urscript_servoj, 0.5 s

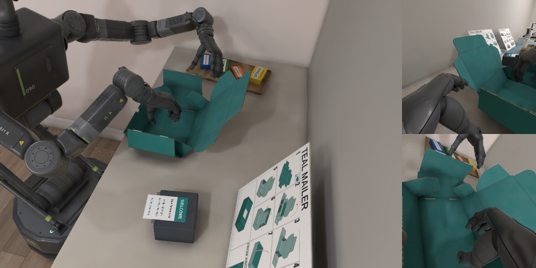R joints 80 5 -62 90 58 -78 16, 504 128 888, 1 0 -100, 54 84 1, 50, tips 15 14 125, 21 77 126, 4 83 125, -12 81 122, -27 83 109. L joints 41 61 -4 80 108 -78 -13, 523 399 929, -1 -63 -78, -92 31 -24, 96, tips 15 12 123, 21 -106 124, 4 -107 126, -12 -107 122, -28 -104 102. Torso joints 189. Base. Camera 978 -587 1674, -29 64 -71, 89 45 4
servoj([1.3970, 0.0924, -1.0832, 1.5631, 1.0145, -1.3700, 0.2851]) # right
rq_move(122) # right
set_thumb([0.015, 0.014, 0.125]) # right
set_index([0.021, 0.077, 0.126]) # right
set_middle([0.004, 0.083, 0.125]) # right
set_ring([-0.012, 0.081, 0.122]) # right
set_little([-0.027, 0.083, 0.109]) # right
servoj([0.7207, 1.0580, -0.0651, 1.3905, 1.8901, -1.3559, -0.2206]) # left
rq_move(0) # left
set_thumb([0.015, 0.012, 0.123]) # left
set_index([0.021, -0.106, 0.124]) # left
set_middle([0.004, -0.107, 0.126]) # left
set_ring([-0.012, -0.107, 0.122]) # left
set_little([-0.028, -0.104, 0.102]) # left
set_torso([0.189])
set_base([0.000, 0.000, 0.0000])

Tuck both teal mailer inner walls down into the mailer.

servoj([1.4115, 0.1420, -1.0971, 1.9175, 0.7769, -1.5275, 0.7715]) # right
rq_move(164) # right
set_thumb([0.015, 0.024, 0.124]) # right
set_index([0.021, 0.071, 0.125]) # right
set_middle([0.004, 0.073, 0.125]) # right
set_ring([-0.012, 0.072, 0.122]) # right
set_little([-0.027, 0.075, 0.109]) # right
servoj([0.9783, 0.8976, -0.2459, 0.9105, 1.8946, -1.6034, -0.2472]) # left
set_thumb([0.014, 0.012, 0.123]) # left
set_index([0.022, -0.106, 0.124]) # left
set_middle([0.004, -0.106, 0.126]) # left
set_ring([-0.013, -0.107, 0.122]) # left
set_base([0.000, 0.000, 0.0001])
